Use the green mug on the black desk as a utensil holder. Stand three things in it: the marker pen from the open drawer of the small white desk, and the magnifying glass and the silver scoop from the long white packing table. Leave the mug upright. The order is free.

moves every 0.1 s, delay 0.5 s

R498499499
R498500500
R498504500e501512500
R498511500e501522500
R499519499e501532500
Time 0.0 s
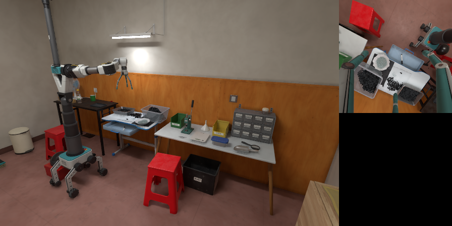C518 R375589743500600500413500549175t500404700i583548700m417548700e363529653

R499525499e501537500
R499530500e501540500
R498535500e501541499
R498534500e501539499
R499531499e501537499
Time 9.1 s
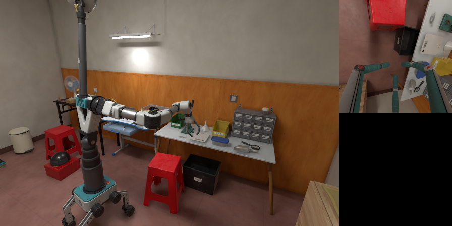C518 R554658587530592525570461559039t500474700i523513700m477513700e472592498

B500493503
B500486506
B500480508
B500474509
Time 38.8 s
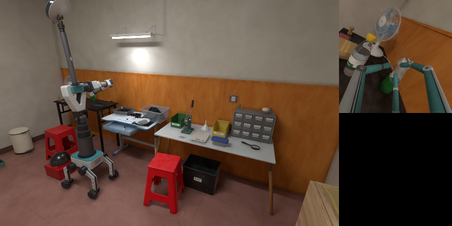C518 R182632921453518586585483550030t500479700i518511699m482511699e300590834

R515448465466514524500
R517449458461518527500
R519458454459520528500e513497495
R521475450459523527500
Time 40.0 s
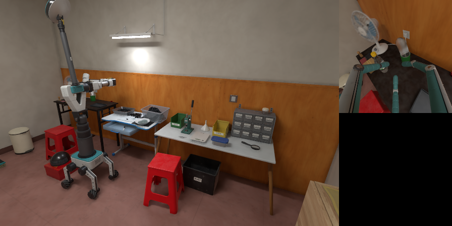C518 R194613895463559572582556496043t500472700i524514699m476514699e310586830

R525533444470546507500
R525534445472547505500
R525534445473548502500
R524533447475547500500
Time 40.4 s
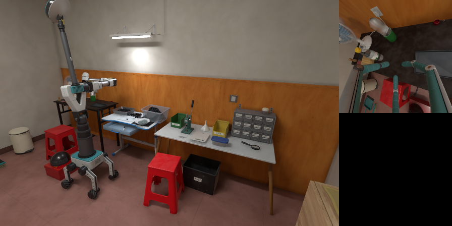C518 R204626872474581553549558435043t500472700i524514699m476514699e313585829

R523532449476545498500
R520526458480538497500
R515520467485530497500
R509511481491518498500e504504498
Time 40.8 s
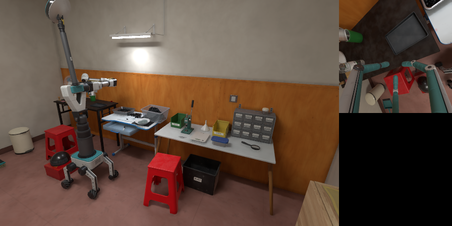C518 R213639852487594531500531405043t500472700i524514699m476514699e313586828

hold
R501500497
hold
hold
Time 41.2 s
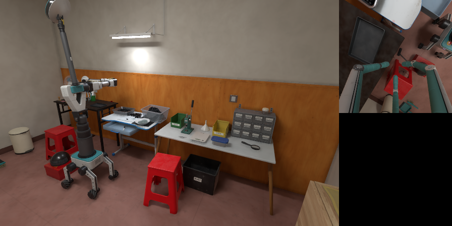C518 R222650834498600508451506413043t500472700i524514699m476514699e315586828

hold
B498503495
B493508484
B486515472
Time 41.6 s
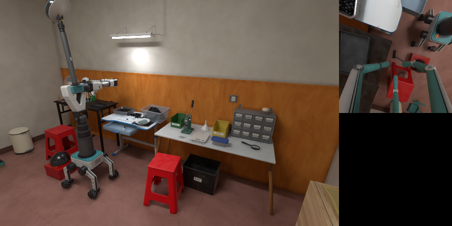C518 R224654829500600500438500422043t500472700i524514699m476514699e315587827

B480521461
B475527451
B471532441
B467536433
B465539427
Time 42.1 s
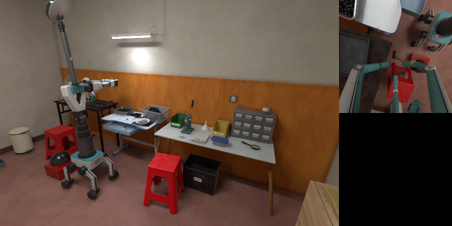C518 R227654828500600500436500423043t500472700i524514699m476514699e319587825

B463541423
B462543421
B462544420
B462543421
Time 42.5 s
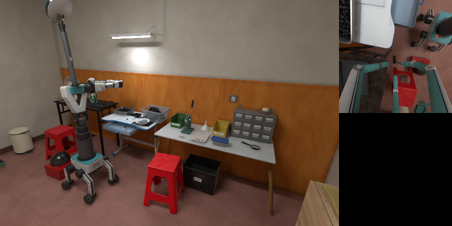C518 R251654818500600500426500432043t500472700i524514699m476514699e341587802

B464541423
R500499499 B466539428
B469535434
B472531443
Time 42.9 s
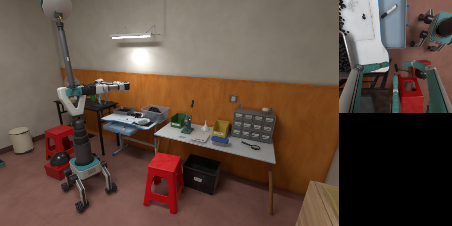C518 R286654795500600500413500450043t500472700i524514699m476514699e371587760

B476525452
B481520462
B487514473
B493508485
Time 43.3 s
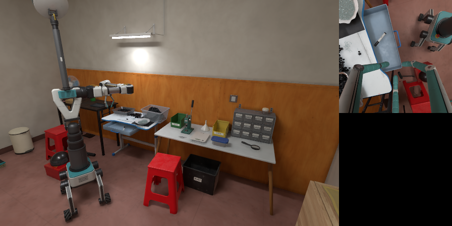C518 R316653764500600500404500471043t500472700i524514699m476514699e390587711

hold
hold
hold
hold
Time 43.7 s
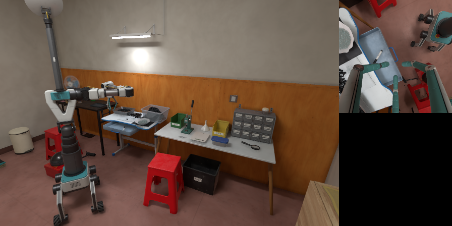C518 R331653741500600500401500486043t500472700i524514699m476514699e397587678

hold
hold
hold
hold
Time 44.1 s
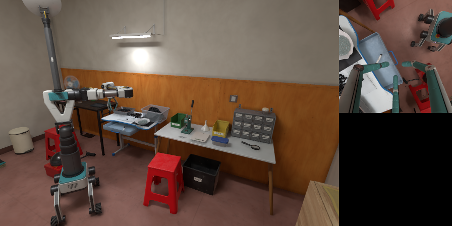C518 R333654737500600500401500488043t500472700i524514699m476514699e398587671

hold
R504509504
R508520510
R514534517
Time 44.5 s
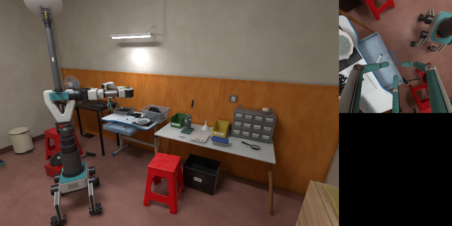C518 R333654737500600500401500488043t500472700i524514699m476514699e397587672

R517542522500501500500
R520548524
R521551525
R522551526
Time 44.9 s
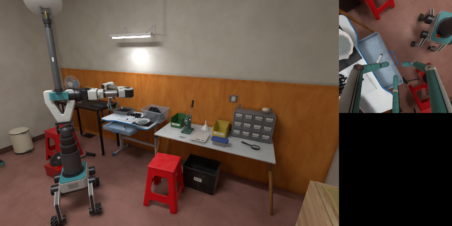C518 R334655738500600500401500488043t500472700i524514699m476514699e397587672

R522551526501501499500
R521552525
R520553524
R517554521502501500500
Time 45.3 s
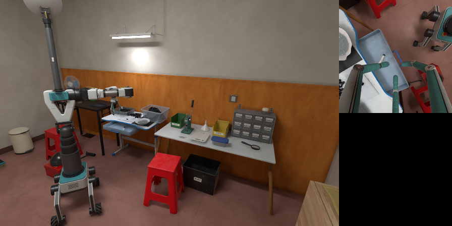C518 R340670746500600499401500489043t500472700i524514699m476514699e397586674

R514555517
R510556512
R507555507
R503546503
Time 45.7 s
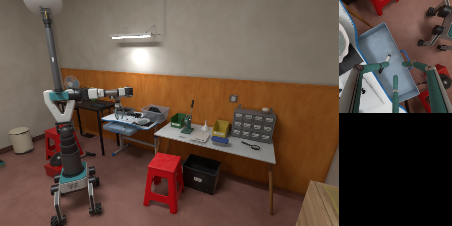C518 R347688755500600499401500490043t500472700i524514699m476514699e395587680

R501535500
R500520499
hold
hold
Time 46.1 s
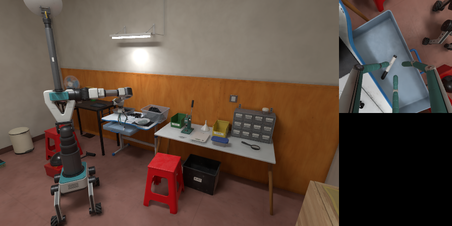C518 R352708761500600499400500490043t500472700i524514699m476514699e391590688

hold
hold
hold
hold
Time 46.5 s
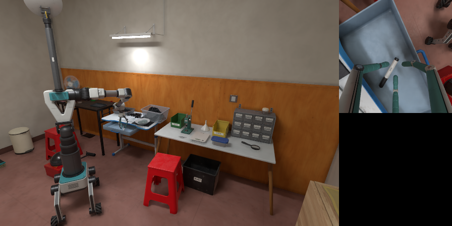C518 R353720761500600500400500491043t500472700i524514699m476514699e388594693

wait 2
R499508499
R498518499500499500500e491506514
R498524499
R499521500
R500513499
R500506498
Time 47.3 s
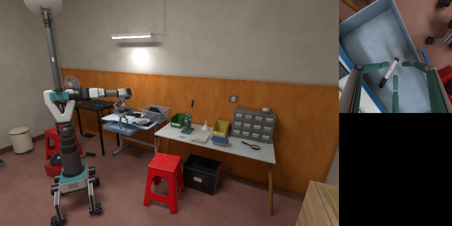C518 R353720761500600500400500491043t500472700i524514699m476514699e388594693

hold
Rt500503500i498499500m502499500
Rt500505500i496498500m503498500
Rt500505500m503498500
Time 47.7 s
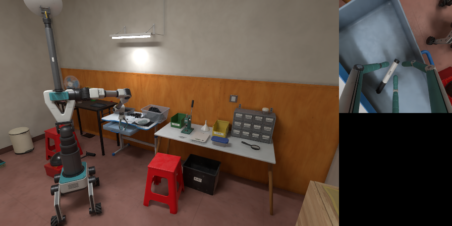C518 R353727762500600500401500490043t500472700i524514699m476514699e385596697

Rt500505500i496498500m503498500
Rt500505500i496497500m503498500
Rt500505500i496497500m503498500
Rt500505500i496498500m503498500
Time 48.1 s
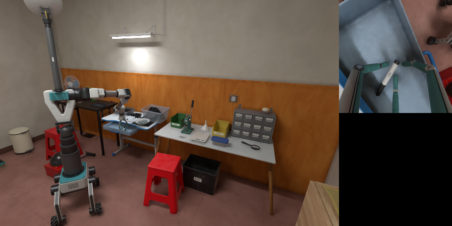C518 R353729761500600500401500490041t500474700i523514699m477514699e385596698

Rt500505500i496498500m503498500
Rt500499500i500499500m503498501
Rt500499500i501500500m504498501
Rm504497500
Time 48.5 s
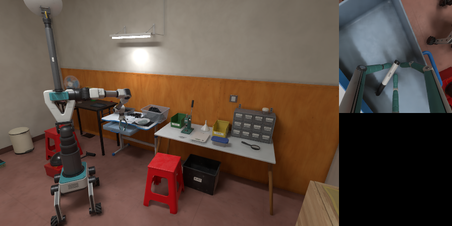C518 R353729761500600500401500490029t500481700i518511699m481511699e385596698

Rm505496500
Rm506496500
Rt500506498i494496498m506496498
Rt500514496i485491495m513492494
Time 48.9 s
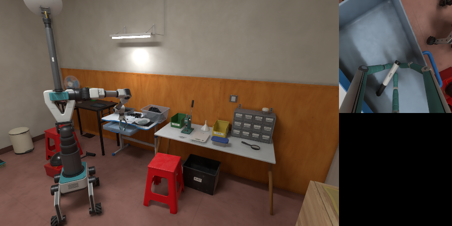C518 R353729761500600500401500490025t500482700i516510700m484510700e385596698

Rt500521493i478487491m520487490
R499497499t500521492i482488492m519484490
R499490499t500521492i484487492m517485491
R499480499i485487493
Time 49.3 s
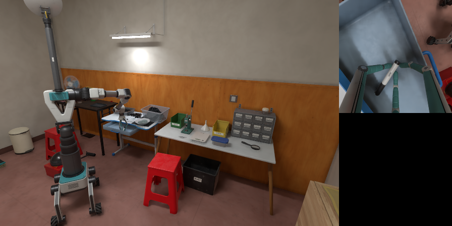C518 R353729761500600500401500490022t500481700i517510700m488508701e385596698

R500469499
R500462499t500520493
R500460499
R500462499
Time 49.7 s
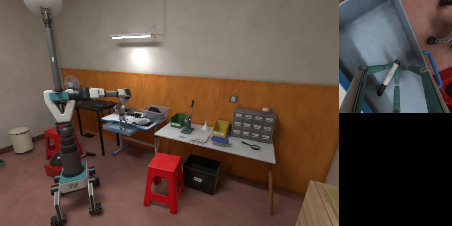C518 R353728761500600500401500490009t500484699i506507696m496508697e385596698

R499467499
R499474499
R499483499
hold
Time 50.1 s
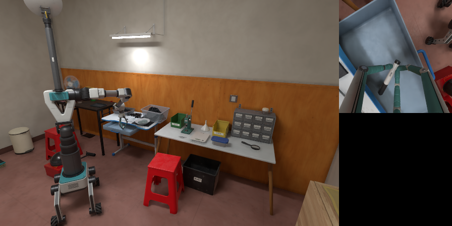C518 R353719762500600500401500490009t500485699i506508697m497508697e387594694

hold
hold
R500490503504492498500
R500480507508484495500
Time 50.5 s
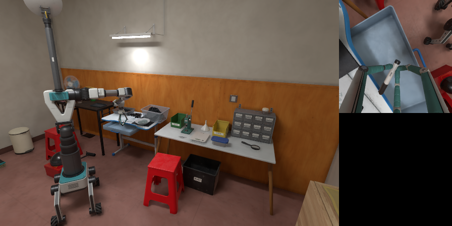C518 R353708762500600500401500490009t500485699i506507697m498508697e390591689

R501468512514473493500
R502459516518465491500
R503454520521460488500e514494470
R503451521522458486500e513495469
R503451522522458483500
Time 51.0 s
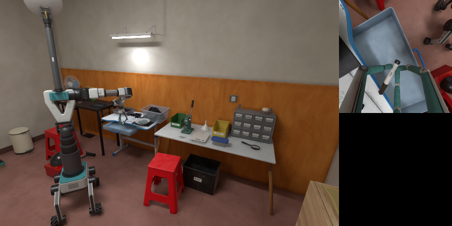C518 R353707762500600501401500488009t500485699i506507697m498508697e391591689

R503450522522459480500
R503452521521460477500
R503452522521462474500
R503452522521464472500
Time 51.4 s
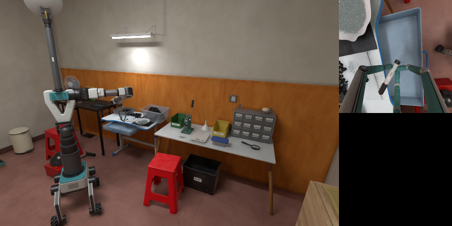C518 R354695769506598521412515454009t500485699i506507697m498508697e394588681

R503452523521466469500e505497482
R503453523520468467500
R503453524520470464500
R504453523520473462500
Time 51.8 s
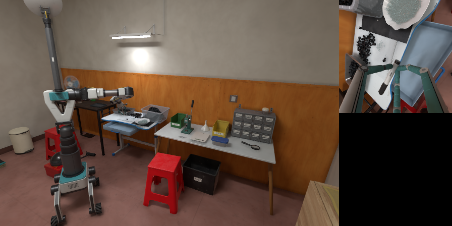C518 R356678778510587549450547427009t500485699i506507697m498508697e398586671

R503453523520475460500
R504453524520479459500e499501502
R503453525519482457500e500503504
R504454526519485456500
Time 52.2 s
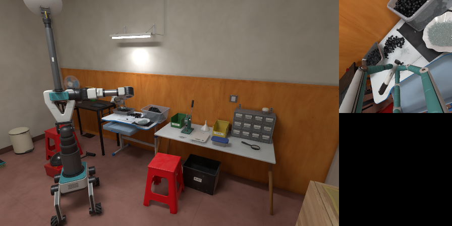C518 R357661788513568572502572431009t500485699i506507697m498508697e399584665

R503454525519488455500
R503456525519490456500
R503458523518492458500
R503465519515494465500
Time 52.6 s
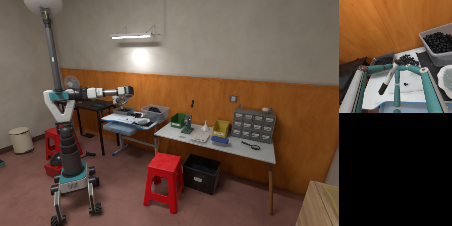C518 R359644798515544589554571456009t500485699i506507697m498508697e399583664

R502472514512496473500
R501482507508498484500
hold
hold
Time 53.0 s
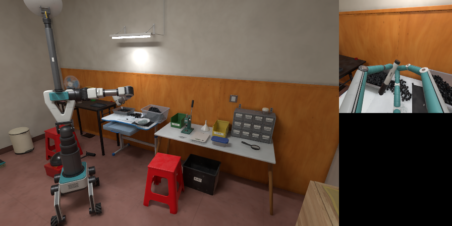C518 R361627807516516598590539479009t500485699i506507697m498508697e399584668

hold
hold
hold
B505497506
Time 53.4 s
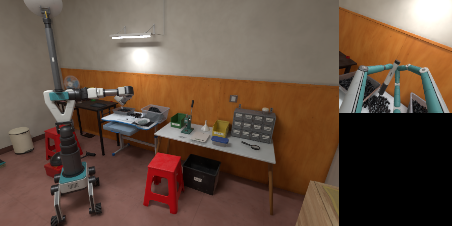C518 R362616814512496599599508488009t500485699i506507697m498508697e398584671

B512491517
B522483529
B530477540
B539471550
R501500501 B545467559
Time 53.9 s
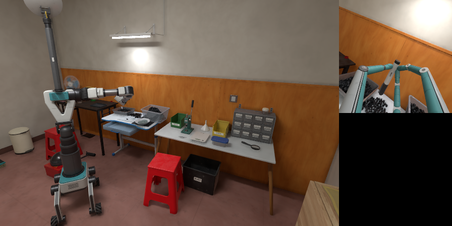C518 R362615814512495599599506488009t500485699i506507697m498508697e398584671

B550465565
B554464570
B556462573
B557462573
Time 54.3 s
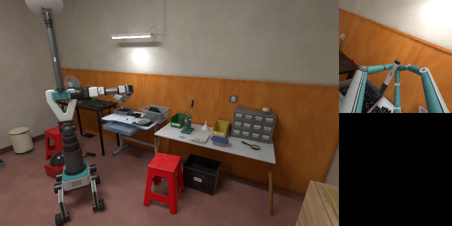C518 R348615830504494600600506496009t500485699i506507697m498508697e395584691

B555462571
B552464567
B547467562
B541472554
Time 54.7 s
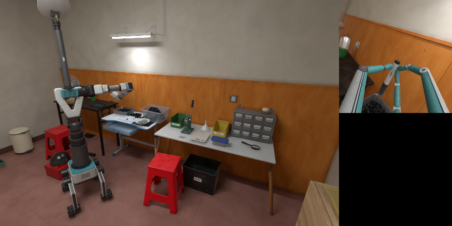C518 R311615868486495599599506515009t500485699i506507697m498508697e382584739

B534476545
B525482534
B516488522
R501497497500499500500 B507495510
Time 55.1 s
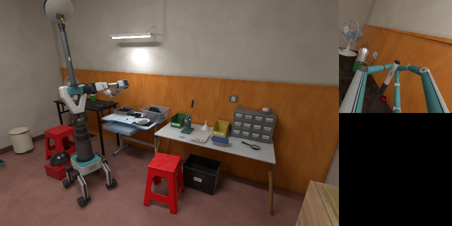C518 R261615900465495594594506535009t500485699i506507697m498508697e358584789

hold
hold
R500498498
hold
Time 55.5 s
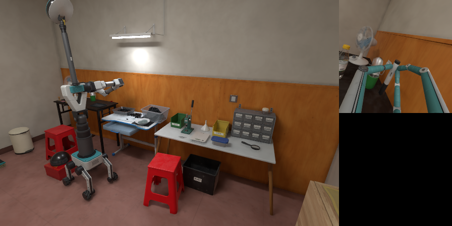C518 R225615914453495588588506547009t500485699i506507697m498508697e336584818

hold
hold
hold
hold
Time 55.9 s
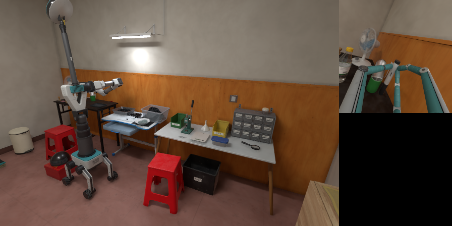C518 R220615915451495587587506549009t500485699i506507697m498508697e333584821

hold
R492500510499498499500
R483503522497496498500
R472506538495493497500
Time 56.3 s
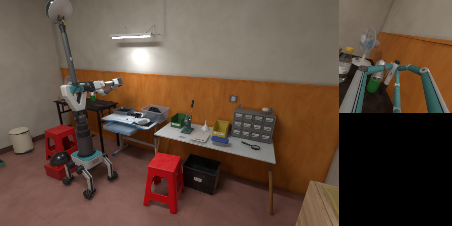C518 R220615915451495587587506550009t500485699i506507697m498508697e333584821

R466508547494492497500
R462509552494491497500
R460510553494491497500
R460513552495493497500
R462515549496494497500
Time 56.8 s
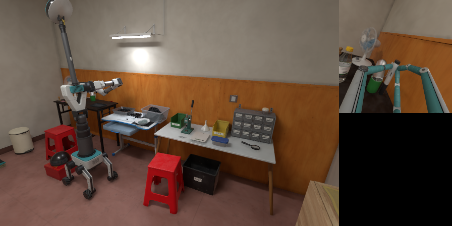C518 R218616918449496586586506551009t500485699i506507697m498508697e331585822

R469515540
R477514530
R487508516
hold
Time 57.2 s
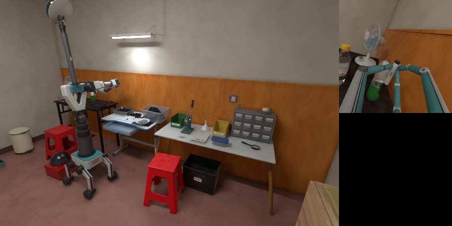C518 R205620935440504580580507559009t500485699i506507697m498508697e320589830

hold
R500497497
hold
hold
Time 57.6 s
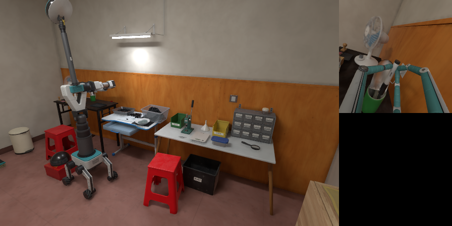C518 R193626951436508577577507563009t500485699i506507697m498508697e303594836

hold
R500504495499500499500
R500511495
R500517497
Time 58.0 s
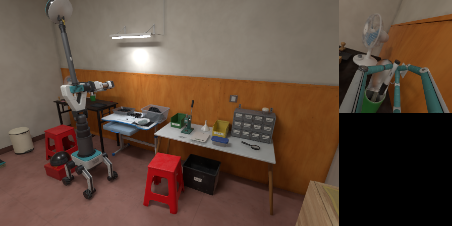C518 R192627953436508577577507563009t500485699i506507697m498508697e300595837

R500518499e488503503
R501519501
R502519502
R501521502
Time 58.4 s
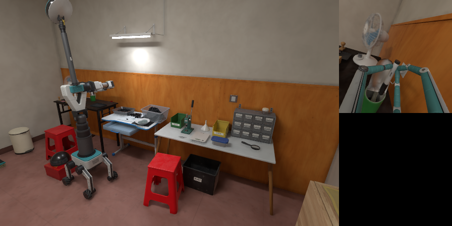C518 R192628953436509577577507563009t500485699i506507697m498508697e300595837

R501523501
R500525500
R500525499
R500524499
